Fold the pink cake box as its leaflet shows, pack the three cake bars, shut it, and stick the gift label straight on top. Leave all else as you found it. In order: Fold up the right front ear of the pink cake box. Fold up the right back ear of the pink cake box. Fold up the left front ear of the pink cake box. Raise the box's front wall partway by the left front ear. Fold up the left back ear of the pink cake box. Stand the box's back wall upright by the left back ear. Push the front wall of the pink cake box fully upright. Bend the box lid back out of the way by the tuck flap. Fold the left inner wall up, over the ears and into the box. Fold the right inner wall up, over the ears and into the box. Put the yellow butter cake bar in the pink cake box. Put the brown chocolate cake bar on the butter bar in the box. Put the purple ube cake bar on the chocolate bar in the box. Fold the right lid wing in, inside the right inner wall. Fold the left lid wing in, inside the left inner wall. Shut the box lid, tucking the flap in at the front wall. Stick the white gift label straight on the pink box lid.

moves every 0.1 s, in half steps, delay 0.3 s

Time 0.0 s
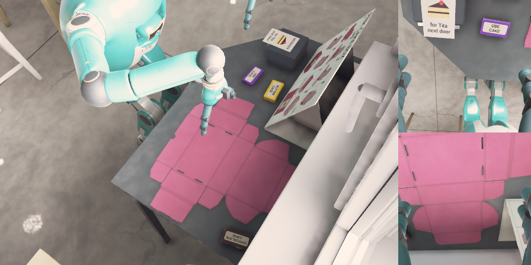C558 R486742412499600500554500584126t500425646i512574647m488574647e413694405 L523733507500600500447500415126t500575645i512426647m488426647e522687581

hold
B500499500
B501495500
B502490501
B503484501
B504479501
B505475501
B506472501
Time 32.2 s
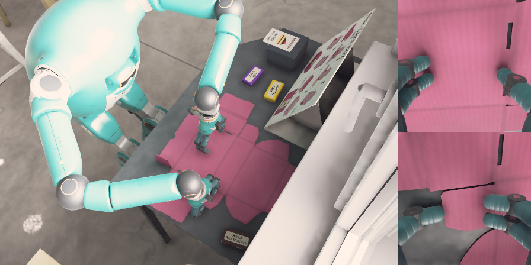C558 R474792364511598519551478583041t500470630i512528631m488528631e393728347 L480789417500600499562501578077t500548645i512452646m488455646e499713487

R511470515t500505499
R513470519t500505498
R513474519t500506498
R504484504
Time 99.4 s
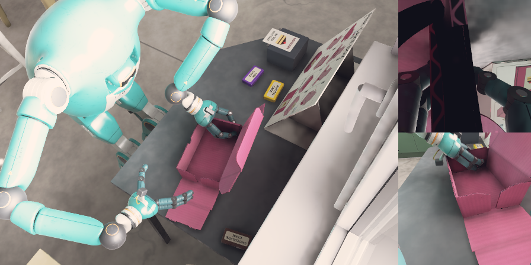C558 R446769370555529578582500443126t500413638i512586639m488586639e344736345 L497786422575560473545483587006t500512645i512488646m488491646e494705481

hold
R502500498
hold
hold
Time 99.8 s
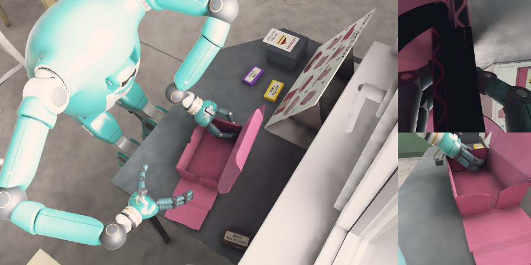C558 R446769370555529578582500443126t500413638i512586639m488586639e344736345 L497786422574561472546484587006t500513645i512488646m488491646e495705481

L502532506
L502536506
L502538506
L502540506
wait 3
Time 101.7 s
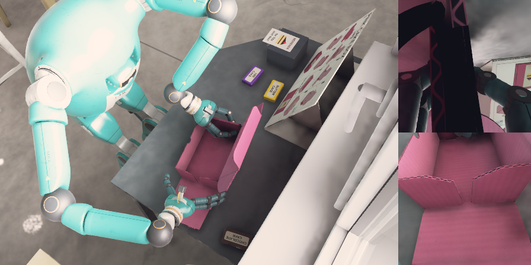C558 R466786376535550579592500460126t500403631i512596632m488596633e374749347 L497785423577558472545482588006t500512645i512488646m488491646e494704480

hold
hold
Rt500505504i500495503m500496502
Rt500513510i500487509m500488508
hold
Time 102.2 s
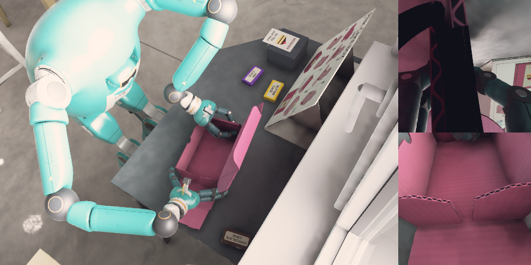C558 R468787380535550579592500460126t500403631i512596632m488596633e375750348 L497785423577558472545482588006t500512645i512488646m488491646e494704480

Rt500513509i500490507m500490507
Rt500512507i500487508m500487508
Rt500501500i500497501m500498501
Rt500501500i500496501m500498500
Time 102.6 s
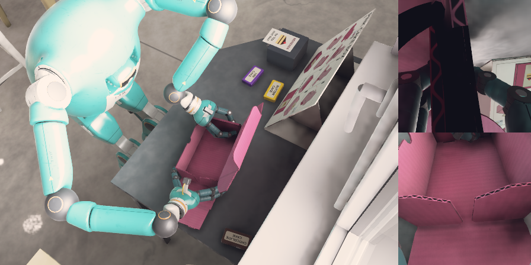C558 R468787380535550579592500460126t500416640i512585640m488585640e375750348 L497785423577558472545482588006t500512645i512488646m488491646e494704480

Rt500501500i500496501
Rt500505503i500494503m500497502
Rt500505503m500497502
Rt500506503i500494504m500496502
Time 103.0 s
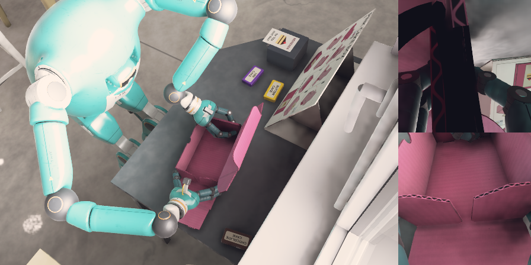C558 R468787379535550579591500460126t500419642i512583641m488580643e375750348 L497785423577558472545482587006t500512645i512488646m488491646e494704480

Rt500507503i500492504m500496502
Rt500508503i500491504m500495502
R502500500i500490504
Ri500491504m500495502
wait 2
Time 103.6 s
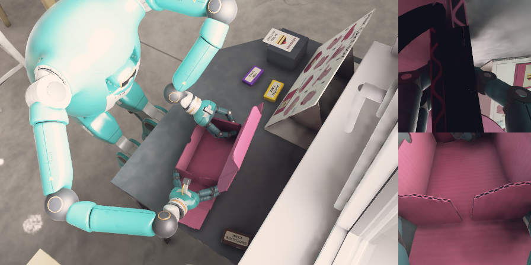C558 R468787379535550579591500460126t500422643i512582642m488579644e375750348 L497785423577558472545482587006t500512645i512488646m488491646e494704480

R500500500
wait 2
L504512504
L504508504
L504506504
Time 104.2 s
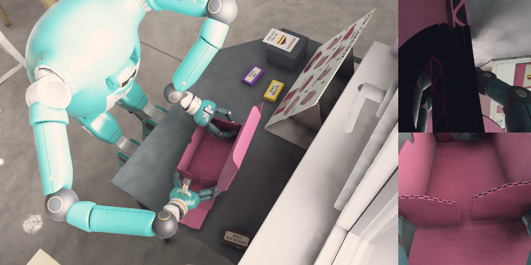C558 R468787379535550579591500459126t500422643i512581642m488578644e375750348 L497785422577558472545482588006t500512645i512488646m488491646e493704480

L504504502
R500502500
hold
Ri500494503m500495502
hold
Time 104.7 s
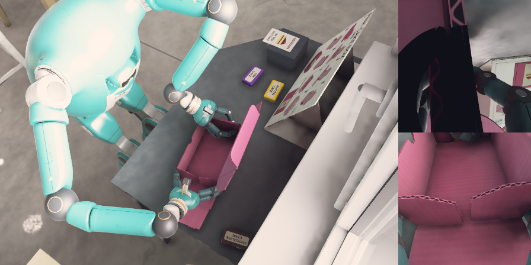C558 R468787379535550579591500460126t500423644i512580643m488578644e375750348 L497785423577557472545482588006t500512645i512487646m488491646e493704479

Rt500507503i500492504m500493503
Rt500515505i500486505m500487504
Rt500519506i500483506m500484505
Rt500520506i500482507m500482506
Rt500525507i500482507m500477508
Rm500476508
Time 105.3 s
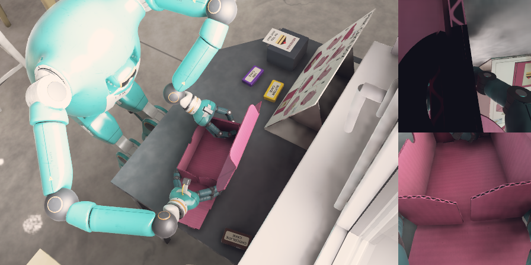C558 R468787379535550579591500460126t500425645i512577644m488576645e375750348 L497785423577557472545482588006t500512645i512487646m488491646e493704479

Rm500476507
hold
hold
R500500500500500500500
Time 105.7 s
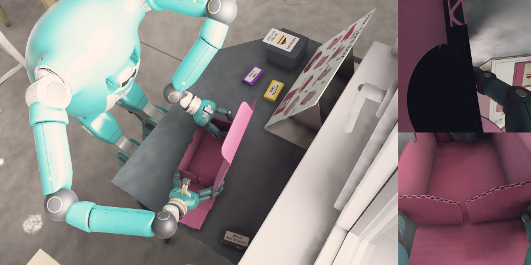C558 R468787379536550579591499459126t500426645i512575646m488576646e375750347 L497785423577557472545482588006t500512645i512487646m488491646e493704479

hold
Ri500484505
hold
R502502500t500515505i500491504m500486505 L504508502
R502504502t500502501i500499501m500498501 L504512502
Rt500499500i500501500m500501499 L504518502
Rt500498500i500501500m500501499 L502524502
Ri500499500 L502528502
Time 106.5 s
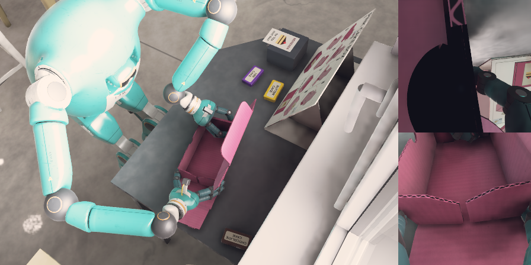C558 R468787379536550579591499459126t500425645i512577645m488576646e375750347 L497785423577557472545482588006t500512645i512487646m488491646e493704479

R502502502t500501500 L504532504
L502534504
Rt500502500
Rt500502501i500499501m500499501 L502530506
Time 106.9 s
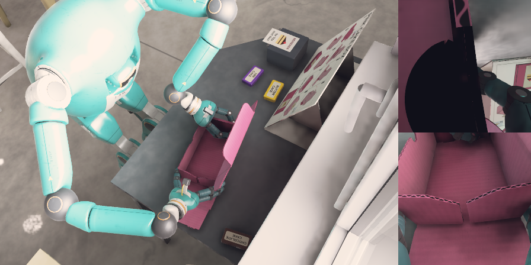C558 R468787379535550579591500459126t500422644i512579644m488578644e375750348 L497786422576559472545483587006t500512645i512488646m488491646e494705480

Rt500504502i500497501m500498501
Rt500507503i500494503m500495502
Rt500507503i500493503
hold
R500500500500500500500t500505502m500497501 L502522506
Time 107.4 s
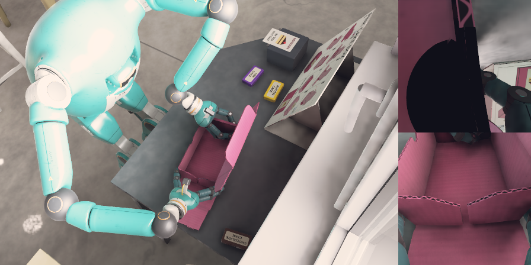C558 R468787379535550579591500459126t500424645i512578644m488576645e375750348 L497786422575560472546483587006t500512645i512488645m488491646e494705481

R498500504500502500500i500495502 L502506506493500485500
R493502508500506500500t500504502i500496502m500498501 L499494508489502487500
R485502511500510500500 L500494506485504491500
R481502515500514500500 L500496500482506495500
R479502516500514500500t500503501i500497501 L498498500482508499500
R483502517500512502500t500502501i500498501m500498501 L498500500484506499500
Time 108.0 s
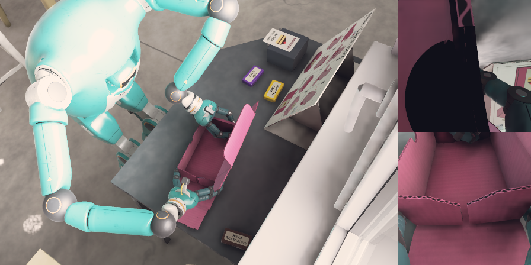C558 R467787380537550579591500458126t500424645i512578644m488577645e373750347 L497785423575559470546485588006t500512645i512488646m488491646e495705482

L500500500490504497500
Rt500501501m500497501
L500502498
Rt500502501m500498501 Le497498492
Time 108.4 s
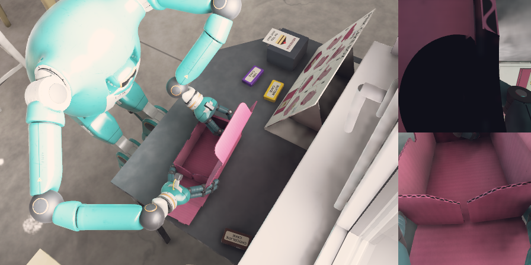C558 R463787383544550574586499449126t500423645i512578644m488578645e363748346 L497785423573556460550496586005t500512646i512489646m488491646e497705486

L500502498498500498500
hold
Rt500503501
Rt500502500i500499500 L500504498
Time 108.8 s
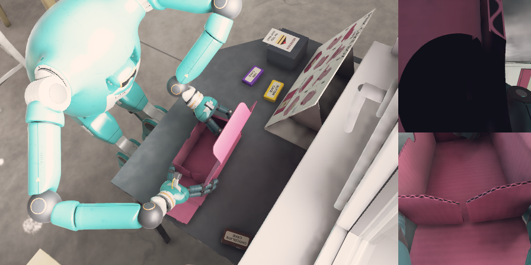C558 R463787383544550574586499449126t500422644i512578644m488578645e363749346 L497784423573556460551496586005t500513646i512489645m488491646e497705486

Rt500501500i500499500m500499500 L500510498
R500502500t500498499i500501499m500501499 L500514498
R500500498t500497498i500503498m500503498 L500518498
Rt500496498i500504498m500505498 L500520500t500491496i500503499
R500500496t500493496i500506496m500507496 L500520502
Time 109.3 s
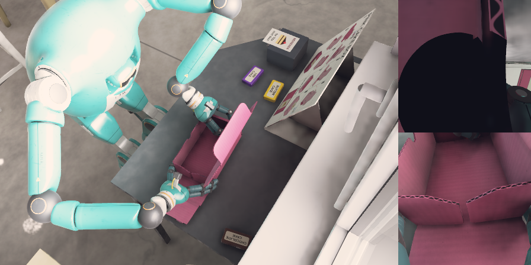C558 R463787383544550574586499449126t500422644i512579644m488578645e363749346 L497785423572556460551497586005t500513646i512490645m488491646e497705486

R495496488t500493495i500506496m500506496
R482488471498500502500i500504497
R470480453496500504500t500498498i500502499
R459470439492500505500
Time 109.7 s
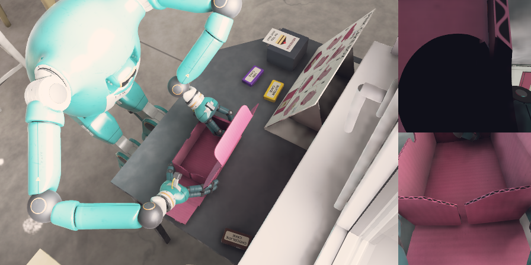C558 R463787383544550574586500449126t500417641i512583641m488583642e363748346 L497785423571558460551497586005t500512645i512489646m488490646e497705486

R453462434487500507500e465442487
R454462442485500507500e471440488
R465470459487500507500
R484484479
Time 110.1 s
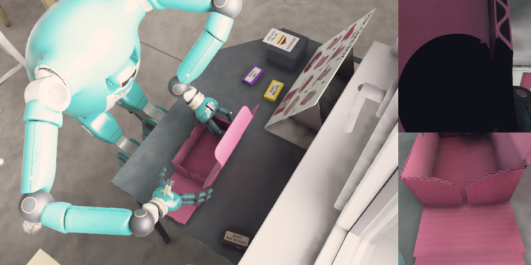C558 R455782372543555572586500449126t500413638i512586639m488586639e357740344 L497786422571558460551497586005t500512645i512489646m488490646e497705486

hold
hold
hold
hold
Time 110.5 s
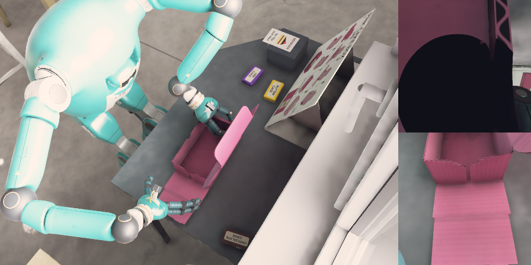C558 R449777365541561568586500449126t500413638i512586639m488586639e353734343 L497786422571558460551497586005t500512645i512489646m488490646e497705486

R475492508487484491500t500501501i500496502m500497502
R449482516473468482500t500509506i500488507m500489507 Lt500487494i500508497m500510496
R437478513468460477500t500510507i500487507m500488507 Lt500480489i500514494m500516493
R438484501473464480500t500511506i500489505m500487505 Lt500479489
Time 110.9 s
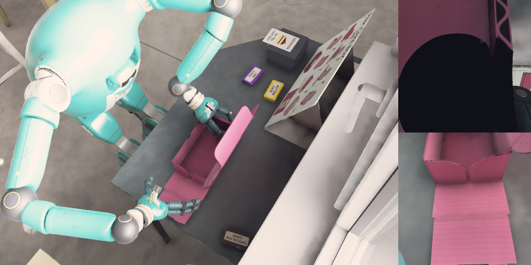C558 R449777365540562568586499450126t500413638i512586639m488586639e353734343 L497786422571558460551497586005t500512645i512489646m488490646e497705486

R446496472495488492500t500510503i500489502m500487502 L500520504500498496500i500514494
R458510445520514506500t500509501i500488501m500489501 L500524504502498502500m500516493
R471518436535530513500i500487500m500488500e482504505 L500522504494498504500
R483524440539534515500t500504500i500488500m500488500e492518503 L499518508486500503500
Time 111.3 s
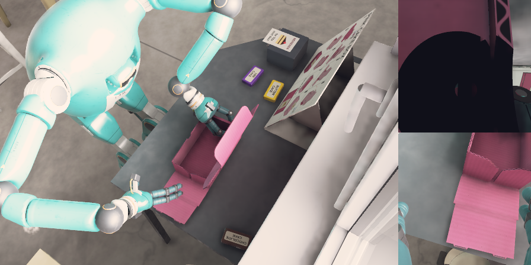C558 R434773365534569564594478474126t500426645i512571646m488570647e342723344 L497786423570560460551497586004t500511645i512490645m488491646e498705487

R494540451533528513500t500509500i500489500m500488500 L499516510480500502500
R503558464528518506500t500510500i500488500m500488500 L501516508478498502500
R513564487520508500500t500510500i500488500m500488500 L501516508478498504500
R521554508510502497500t500508500i500488500m500488500 L501516508478500504500
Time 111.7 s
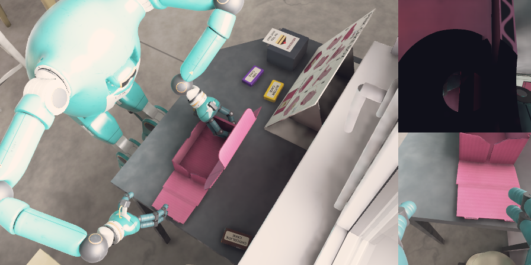C558 R430778352544555571587496450104t500434646i512556647m488555647e341727345 L497787423565562457551507586004t500511645i512491645m488490646e500705491

R530530530502500494500t500508500i500488500m500488500 L502516506
R537506541497496492500t500509500i500488500m500488500
R531486535485486481500t500510500i500495500m500495500 L498516502503498488500
R523474520474478470500t500510500i500495500m500495500 L498516500511498485500e487506459
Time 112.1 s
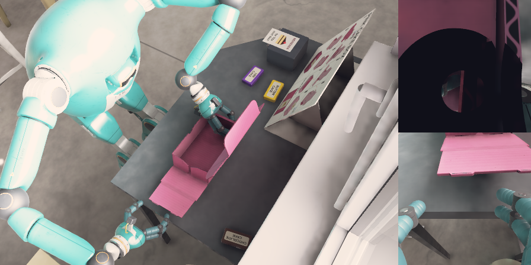C558 R434788354547547575585499447079t500446646i512542647m488541647e345739346 L497787424561562450550520584004t500511645i512491645m488490646e502707498

R517470511471474462500t500510500e500486496 L496514498516500481500
R517472509471472462500t500510500e506492496 L496514498516500479500
R519472508471472462500t500502500i500496500m500497500 L498514498516498481500
R521474510471472462500t500508499i500492499m500492499 L498514500516498481500
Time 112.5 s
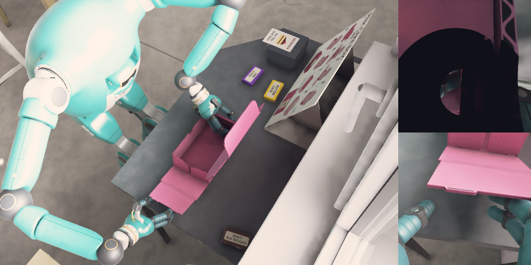C558 R439784359546549574589475462060t500458646i512534647m488534647e346739345 L497787423563562454551511585004t500511645i512491645m488490646e500705493

R523476512471472462500t500515496i500487497m500487497 L498514500509498485500
R527476516471470462500t500514497i500491498m500490498
R528476522473470460500t500498501i500508501m500506501
R530478524473470460500i500513502
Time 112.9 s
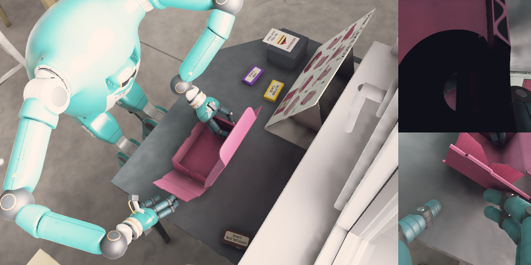C558 R444779361545553572582444489041t500468645i512526646m488527646e348740345 L496787423567562460552498585004t500511645i512490646m488491646e498704488

R532478529473470460500i500515502e522508500
R534480533475470462500i500511501e524508500 L502514504499498492500
R535482539475470460500t500499500
R539486545477472462500
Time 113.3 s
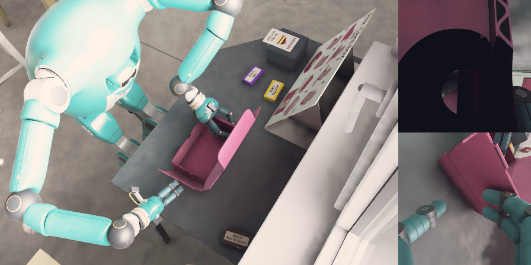C558 R450774366545554571562424520048t500467646i512532646m488531647e352742345 L496787423568562461552498586004t500511645i512490646m488491646e498704487

R540494551482478471500i500502500
R538504553485486481500i500501500
R529510544474494498500i500499500
R521512534459500513500
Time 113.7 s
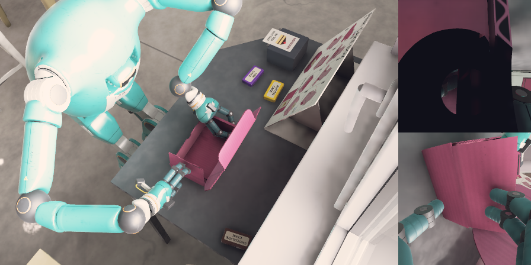C558 R458771375545554571534416543052t500466646i512538647m488532647e359747346 L496787423568563461551497586004t500511645i512490646m488491646e498704487

R516512523450502518500i500499501
R513512517446504518500i500498501
R511514511445506516500 L500514502
R511514509445508514500i500498500
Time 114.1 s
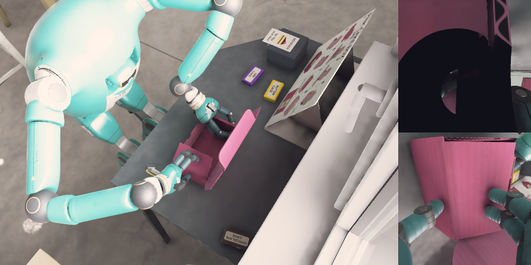C558 R463773383539573556536432564051t500466646i512536647m488532647e367742344 L496787423568563462551497586004t500511645i512490646m488491646e498704487

R511516507445510510500
R512516505449510506500i500497500
R508512501468506503500
Ri500497500
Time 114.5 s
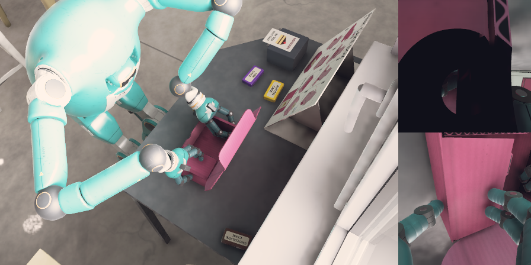C558 R465776384532593520545467583051t500466646i512535647m488532647e379735344 L496787423568563462551497586004t500511645i512490646m488491646e498704487

R502502498
R502502500500500500500
Ri500498499
R502504498496502500500t500505500i500494500m500496500
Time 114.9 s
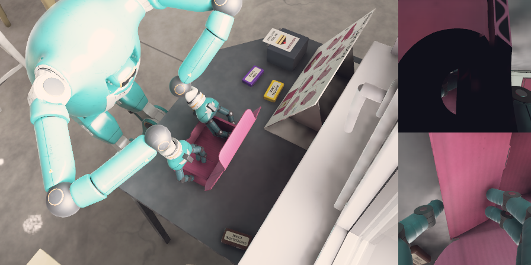C558 R466778384531595505547480586050t500466646i512533647m488532647e384735345 L496787423568563462551497586004t500511645i512490646m488491646e498704487

R504512494480504494500m500495500
R509520493465508487500t500500499m500495500
R511522491463508481500t500498500i500500499m500495500
R509522489468508479500m500495500
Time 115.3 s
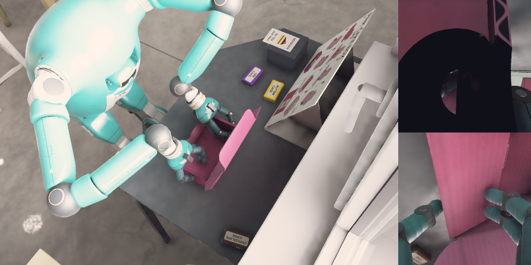C558 R466779384533595499548484586045t500468646i512531647m488530647e385735345 L496787423568563462551497586004t500511645i512490646m488491646e498704487

R505522486472508476500i500501500m500495500e496514502
R505520486474506474500m500495500
R505516484478504472500i500500501m500495500
R505516484480502472500t500501500i500499500m500499500
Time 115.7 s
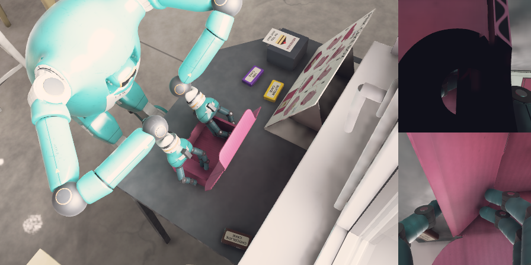C558 R468783381545585475552498585045t500466646i512532646m488524647e386738347 L496787423568563462551497586004t500511645i512490646m488491646e498704487

R505516484480500474500t500507499i500495499m500496499
R505512486479500480500
R503508490483500491500t500506499i500494499m500494499
R500506494488500499500t500505499i500494499m500493499
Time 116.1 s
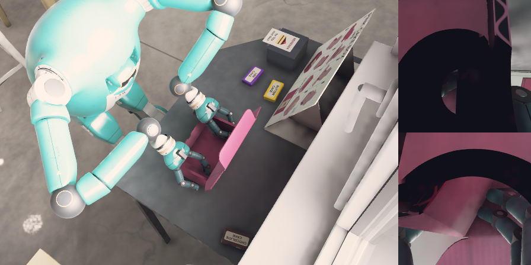C558 R469785378560570462553501585042t500468646i512532647m488523647e382743347 L496787423568563462551497586004t500511645i512490646m488491646e498704487

R500504494492500503500t500506499i500494499m500492498
Rt500506499i500493499m500492498
Rt500506499i500493499m500491498
R500502494502502500500t500506499i500492499m500490498
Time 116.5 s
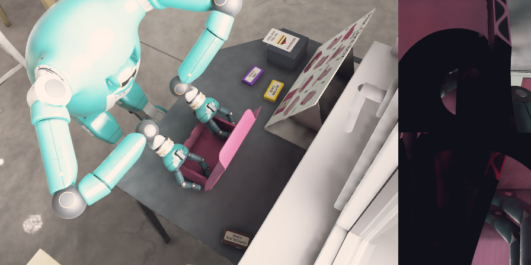C558 R470786377563564456553507585031t500476644i512528646m488520646e383746348 L496787423568563462551497586004t500511645i512490646m488491646e498704487

R500502494508502497500t500505499i500491499m500489498
R499502492512500495500t500506498i500490498m500489497
R499502490513500493500t500506498i500490498m500488497
R499500490513502493500t500507498i500490498m500487496
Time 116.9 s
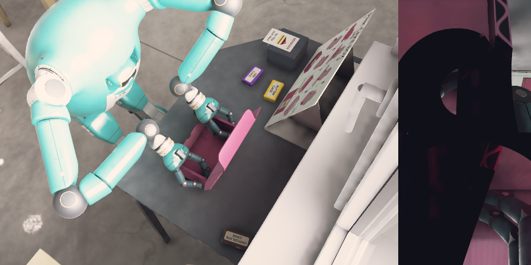C558 R470786378564564457553504585021t500482643i512524646m488517646e382746348 L496787423568563461551497586004t500511645i512490646m488491646e498704487

R501500490508502495500i500490498m500486496
Rt500507497i500490497m500485495
Rt500508497i500489497m500484494
Rt500509497m500483494
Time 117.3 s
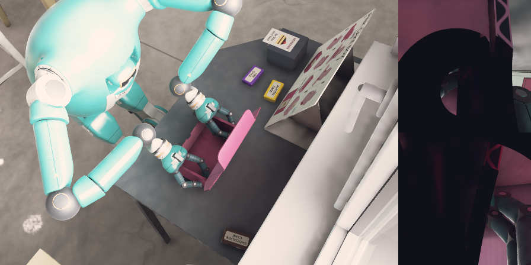C558 R469786377567564463552495585018t500484643i512522646m488517647e378745346 L496787422568563461552497586004t500511645i512490646m488491646e498704487

Rt500509496i500488496
Rt500510496m500482493
Rt500511496i500487496
R501502490502502500500t500512495m500481493
Ri500486495m500481492
R499500490504502498500t500513494m500480492
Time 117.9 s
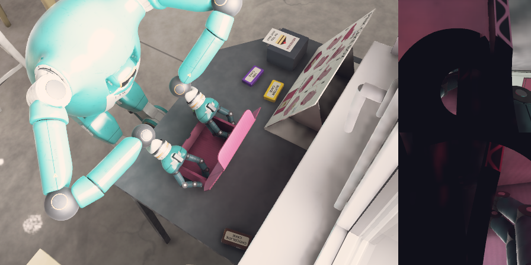C558 R470786378568564463552494585017t500484643i512521646m488516647e377745346 L496787422568563461552497586004t500511645i512490646m488491646e498704487

R499500488504502498500
R499500488504502498500
R499500490504504498500
hold
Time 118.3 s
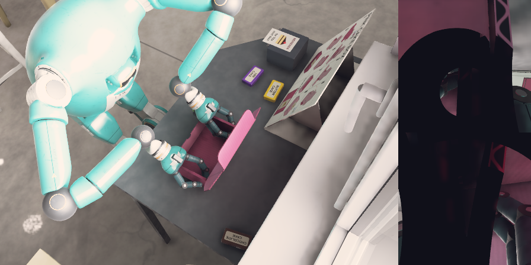C558 R469786377568564465552492585017t500485643i512521646m488516647e376745346 L496787422568563461552497586004t500511645i512490646m488491646e498704487

R501500490t500512495m500479491
hold
hold
hold
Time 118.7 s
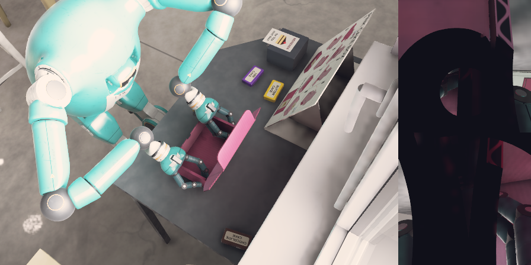C558 R469786377569564465552489585013t500486642i512518645m488515646e375745346 L496787422568563461552497586004t500511645i512490646m488491646e498704487

Ri500492497
hold
Rt500513495i500490497m500479492
R501500492496502504500
